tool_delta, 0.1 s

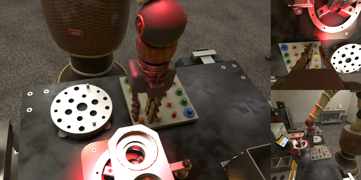R 61 489 334, 0 100 1, -97 0 -25, 24. Base. Camera 547, 6 76 65, 100 -8 0

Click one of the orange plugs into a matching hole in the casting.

R500501505500500500500
